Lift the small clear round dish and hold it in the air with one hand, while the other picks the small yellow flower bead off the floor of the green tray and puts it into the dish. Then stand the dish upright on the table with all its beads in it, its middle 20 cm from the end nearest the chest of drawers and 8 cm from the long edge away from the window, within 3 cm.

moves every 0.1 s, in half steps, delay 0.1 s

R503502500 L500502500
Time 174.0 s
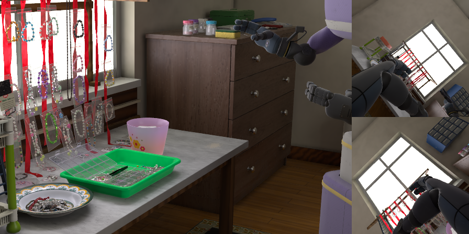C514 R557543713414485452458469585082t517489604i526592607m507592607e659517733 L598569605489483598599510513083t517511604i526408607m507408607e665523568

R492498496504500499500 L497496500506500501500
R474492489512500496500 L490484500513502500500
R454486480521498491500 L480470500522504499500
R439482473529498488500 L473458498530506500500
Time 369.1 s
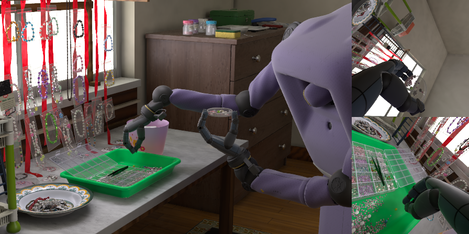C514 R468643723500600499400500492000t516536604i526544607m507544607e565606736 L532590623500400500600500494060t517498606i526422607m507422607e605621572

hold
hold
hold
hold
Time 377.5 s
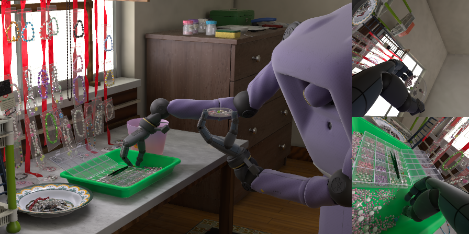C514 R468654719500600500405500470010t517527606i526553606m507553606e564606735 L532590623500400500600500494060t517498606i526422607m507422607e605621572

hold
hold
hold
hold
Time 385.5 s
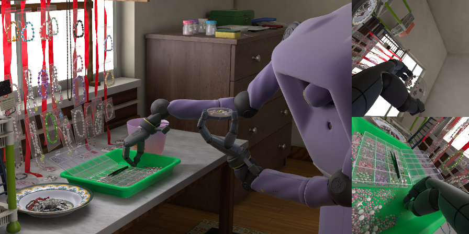C514 R469654720500600499405500470000t517538605i526544606m507544606e564607735 L532590623500400500600500494060t517498606i526422607m507422607e605621572

Rt501511496i500492496m500496498
Rt501509496i500493496m500497498
hold
Rt501510496
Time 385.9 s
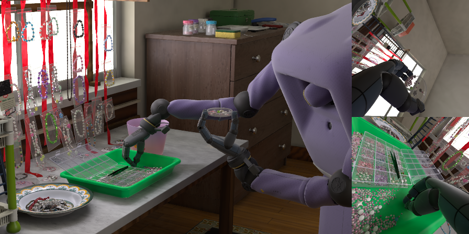C514 R469654720500600499405500470000t517539605i526544606m507544606e564607735 L532590623500400500600500494060t517498606i526422607m507422607e605621572

hold
hold
hold
Rt501506497i500495497m500498499
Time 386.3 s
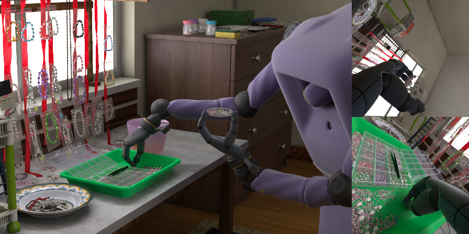C514 R469654720500600499405500470000t517539605i526545606m507545606e564607735 L532590623500400500600500494060t517498606i526422607m507422607e605621572

Rt501503499i500497499m500499500
hold
Rt501505498i500496498
Rt501506498i500495498m500498499
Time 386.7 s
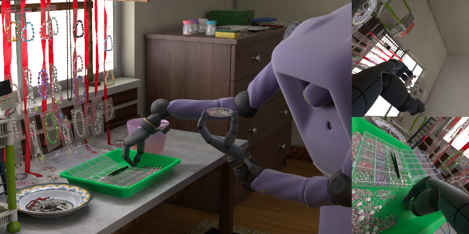C514 R469654720500600499405500470000t517538605i526545606m507545606e564607735 L532590623500400500600500494060t517498606i526422607m507422607e605621572

Rt501507497i500494497m500497498
Rt501508497m500497499
Rt501509497i500493497
Rt501505498i500495498m500498499
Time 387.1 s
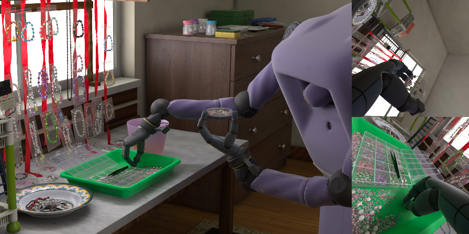C514 R469654720500600499405500470000t517539604i526545606m507545606e564607735 L532590623500400500600500494060t517498606i526422607m507422607e605621572

Rt500501500i500499499m500499500
Rt501505498i500496498m500498499
Rt502512495i500491495m500496498
Rt502514494i500490495m500495498
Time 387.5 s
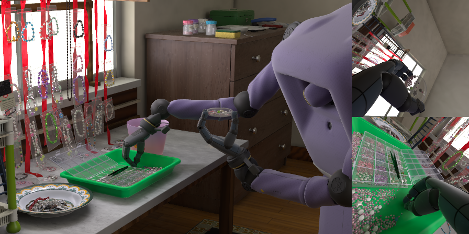C514 R469654720500600499405500470000t517538605i526545606m507545606e564607735 L532590623500400500600500494060t517498606i526422607m507422607e605621572

Rt502515493i500490494m500495497
Ri500489494
Rt502513494i500490495
Rt501510496i500492496m500496498
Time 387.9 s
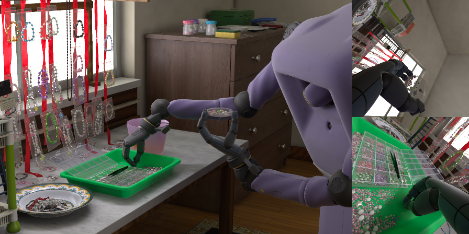C514 R469654720500600499405500470000t517539604i526544606m507544606e564607735 L532590623500400500600500494060t517498606i526422607m507422607e605621572

hold
hold
hold
hold
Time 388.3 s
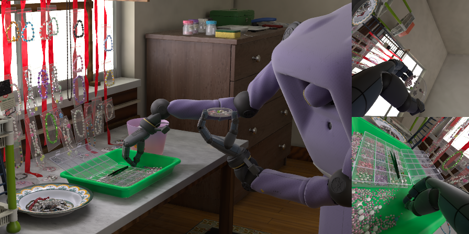C514 R469654720500600499405500470000t517539604i526544606m507544606e564607735 L532590623500400500600500494060t517498606i526422607m507422607e605621572

hold
hold
hold
hold
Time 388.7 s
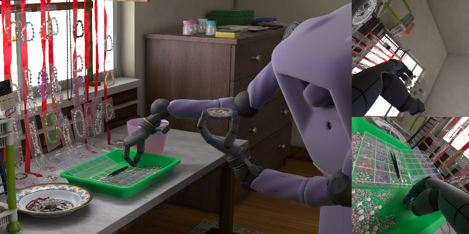C514 R469654720500600499405500470000t517539604i526544606m507544606e564607735 L532590623500400500600500494060t517498606i526422607m507422607e605621572

hold
hold
hold
hold
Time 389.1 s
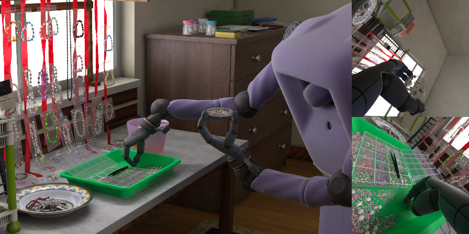C514 R469654720500600499405500470000t517539604i526544606m507544606e564607735 L532590623500400500600500494060t517498606i526422607m507422607e605621572

hold
hold
hold
hold
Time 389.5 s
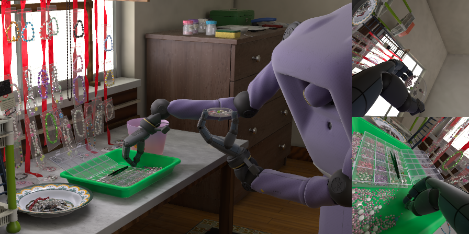C514 R469654720500600499405500470000t517539604i526544606m507544606e564607735 L532590623500400500600500494060t517498606i526422607m507422607e605621572

hold
hold
Rt502511495
hold
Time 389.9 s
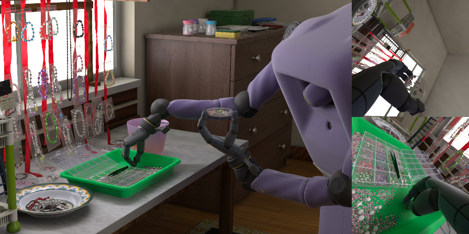C514 R469654720500600499405500470000t517539604i526544606m507544606e564607735 L532590623500400500600500494060t517498606i526422607m507422607e605621572

hold
hold
hold
hold
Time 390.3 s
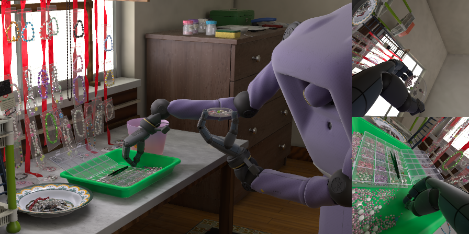C514 R469654720500600499405500470000t517539604i526544606m507544606e564607735 L532590623500400500600500494060t517498606i526422607m507422607e605621572

hold
hold
hold
hold
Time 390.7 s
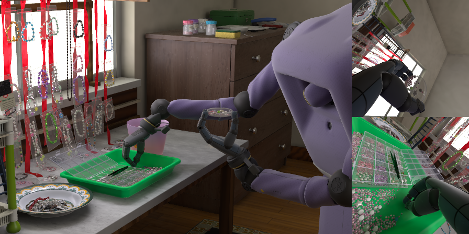C514 R469654720500600499405500470000t517539604i526544606m507544606e564607735 L532590623500400500600500494060t517498606i526422607m507422607e605621572

hold
hold
hold
hold
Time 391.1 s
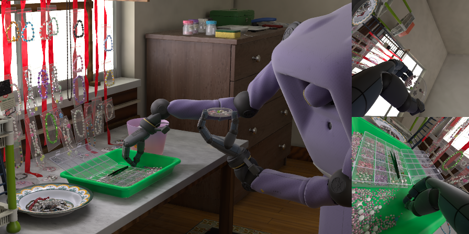C514 R469654720500600499405500470000t517539604i526544606m507544606e564607735 L532590623500400500600500494060t517498606i526422607m507422607e605621572

hold
hold
hold
hold
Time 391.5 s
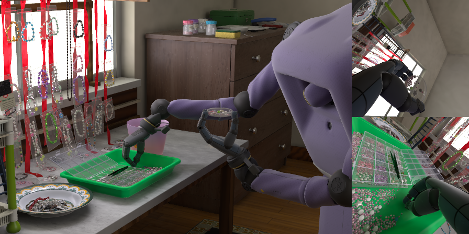C514 R469654720500600499405500470000t517539604i526544606m507544606e564607735 L532590623500400500600500494060t517498606i526422607m507422607e605621572

Rt502512495i500491495
hold
hold
hold
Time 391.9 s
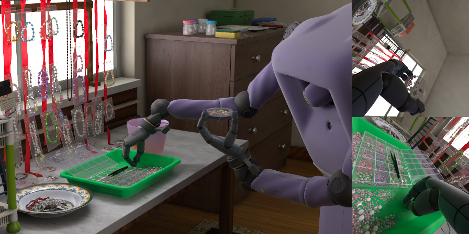C514 R469654720500600499405500470000t517539604i526544606m507544606e564607735 L532590623500400500600500494060t517498606i526422607m507422607e605621572

hold
hold
hold
hold
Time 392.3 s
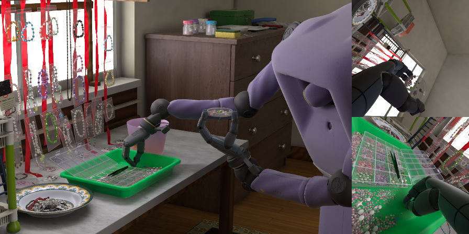C514 R469654720500600499405500470000t517539604i526544606m507544606e564607735 L532590623500400500600500494060t517498606i526422607m507422607e605621572

hold
hold
hold
hold
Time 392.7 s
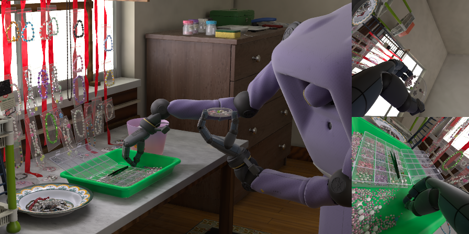C514 R469654720500600499405500470000t517539604i526544606m507544606e564607735 L532590623500400500600500494060t517498606i526422607m507422607e605621572

hold
hold
hold
hold
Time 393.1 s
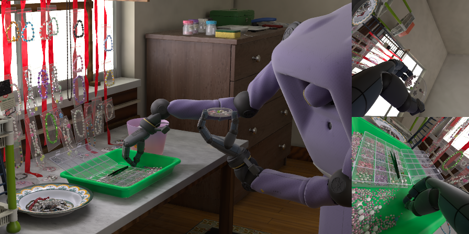C514 R469654720500600499405500470000t517539604i526544606m507544606e564607735 L532590623500400500600500494060t517498606i526422607m507422607e605621572

hold
hold
hold
hold
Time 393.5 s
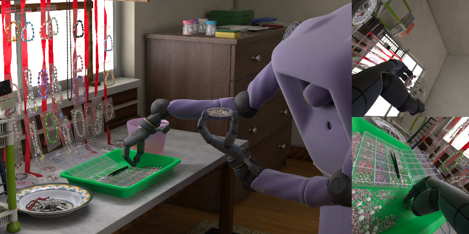C514 R469654720500600499405500470000t517539604i526544606m507544606e564607735 L532590623500400500600500494060t517498606i526422607m507422607e605621572

hold
hold
R502498499
R502496499
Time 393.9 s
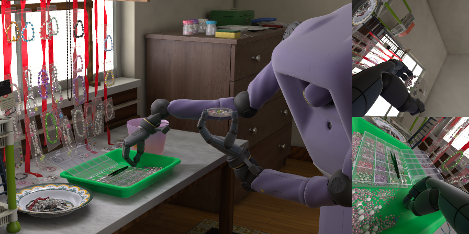C514 R469654720500600499405500470000t517539604i526544606m507544606e564607735 L532590623500400500600500494060t517498606i526422607m507422607e605621572

R500490500
R501486502t502514494i500490495m500495498
R501480502t502517492i500488493m500494497
R501476504t503520489i500486491m500493496
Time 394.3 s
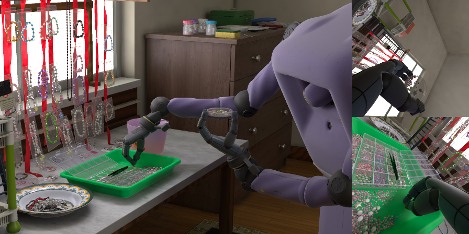C514 R468652720500600500405500470000t517540604i526544606m507544606e564606736 L532590623500400500600500494060t517498606i526422607m507422607e605621572

R499470506t503523488i500484490m500491496
R499466508502500499500t504525485i500482488m500490495
R499468508t505527483i500480487m500489494
R499476506t503521488i500484490m500492496
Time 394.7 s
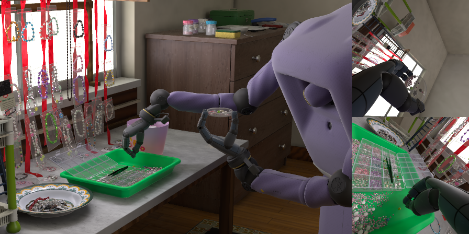C514 R468645721500600500405500470000t517542604i526543605m507543605e564604738 L532590623500400500600500494060t517498606i526422607m507422607e605621572

R501488502t502514492i500489494m500495498
R503496500t500507496i500494497m500499499
R503500500t499500499i500499500m500501501
Rt499497500i500501501m500502501
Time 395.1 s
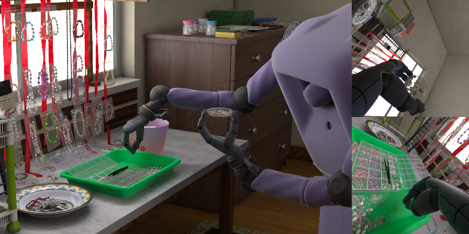C514 R468643722500600500405500470000t517540604i526544606m507544606e563603739 L532590623500400500600500494060t517498606i526422607m507422607e605621572

Rt500498500m500502501
Ri500501500
hold
hold
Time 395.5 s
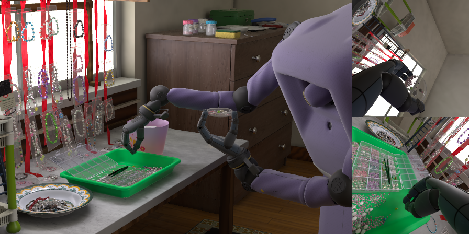C514 R468643722500600500405500470000t517537604i526545607m507545607e563603739 L532590623500400500600500494060t517498606i526422607m507422607e605621572

Rt500499500
hold
hold
hold
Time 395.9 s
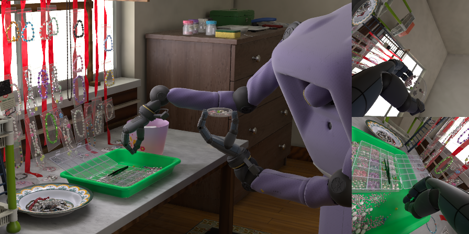C514 R468643722500600500405500470000t517537604i526546607m507546607e563603739 L532590623500400500600500494060t517498606i526422607m507422607e605621572

Ri500499500
hold
hold
Rt499501500
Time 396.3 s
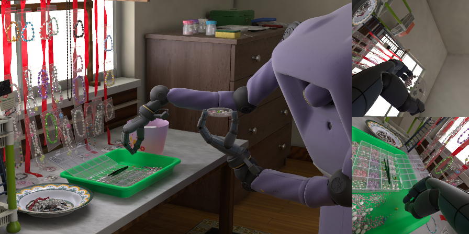C514 R468643722500600500405500470000t517537604i526545607m507545607e563603739 L532590623500400500600500494060t517498606i526422607m507422607e605621572

Ri500499499
hold
hold
hold
